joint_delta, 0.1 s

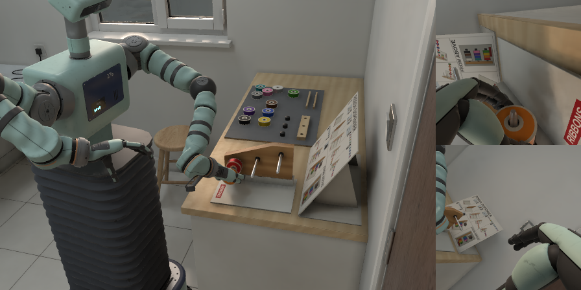R joints 9 138 -30 127 -113 -39 -121, 397 -304 339, 35 36 -86, 61 61 50, 81, tips 13 -10 103, 18 89 104, 3 90 105. L joints 81 11 -97 72 98 -137 124, 479 82 73, -19 75 -64, -98 -16 9, 49, tips 12 -7 105, 17 -68 105, 4 -69 105. Torso joints 289. Base. Camera 948 -960 875, -38 78 -51, 91 41 -5

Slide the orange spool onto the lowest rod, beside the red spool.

R500500499500500499500500t500500500i500500500m500500500 L500557486570507499523485t500485499i499509499m500505499 B500500500
